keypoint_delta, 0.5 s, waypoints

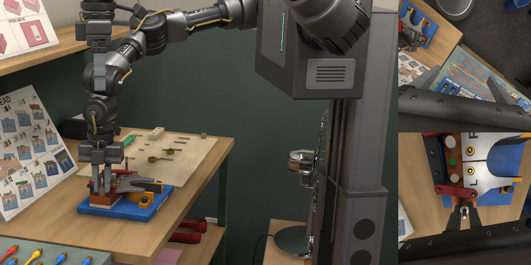R -237 590 1495, 0 100 0, 100 0 -7, 18. L -193 243 1210, 0 100 0, 16 0 -99, 110. Base. Camera 665, 1 28 96, 100 -3 0

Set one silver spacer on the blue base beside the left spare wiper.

R501501500487500502511500500 L500500500 B500500500
